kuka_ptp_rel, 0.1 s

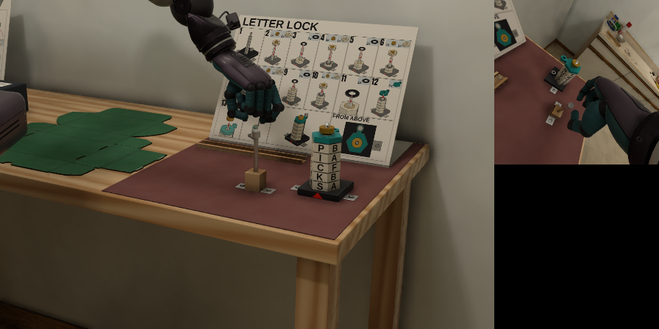R joints 18 57 -68 107 57 26 6, 193 -492 125, 0 0 -100, -42 -91 0, 12, tips 17 28 106, 18 66 108, 6 44 75, -10 40 66, -21 39 59. Torso joints 745. Base. Camera -1031 -537 465, 95 4 -32, 5 -100 1

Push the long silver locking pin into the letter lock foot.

PTP_REL {A1 0.34, A2 0.25, A3 0.76, A4 0.07, A5 0.45, A6 -0.68, A7 -0.21}
